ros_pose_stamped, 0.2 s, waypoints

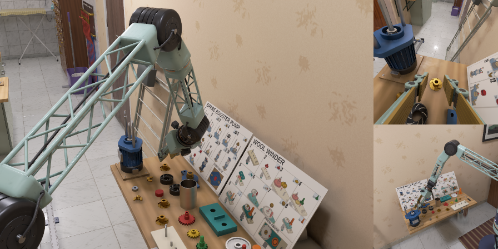R 996 20 89, 47 55 -69, 75 -66 -1, 45. Base. Camera -425 -557 913, 87 29 -40, 32 -95 0
pose: {position: {x: 0.9957, y: 0.0197, z: 0.0894}, orientation: {x: -0.840, y: -0.376, z: -0.353, w: 0.166}}
gripper: {position: 0.0451}
base: {forward: 0.0000, left: 0.0000, turn_left: 0.000}

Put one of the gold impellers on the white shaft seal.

pose: {position: {x: 1.0035, y: 0.0203, z: 0.0804}, orientation: {x: -0.840, y: -0.373, z: -0.361, w: 0.158}}
base: {forward: 0.0001, left: -0.0001, turn_left: 0.000}
